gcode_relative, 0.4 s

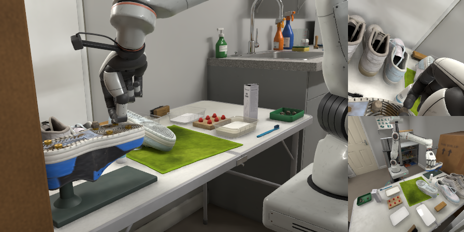R 496 348 857, 3 -2 -100, 91 -42 3, 1, tips 26 49 155, 26 81 157, 9 62 98, -14 58 87, -31 57 79. Base. Camera -164 844 1072, 66 -71 -24, -73 -68 -3

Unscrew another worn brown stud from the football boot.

G91 G1 X1.9 Y0.2 Z0.0 A-0.2 B-0.1 C21.7 S0.0
M100 (thumb) 0.2 2.0 -0.3
M100 (index) 0.5 -2.1 -0.6
M100 (middle) 0.1 0.0 -1.0
M100 (ring) 0.4 -0.4 -1.0
M100 (little) 0.4 0.0 -1.2
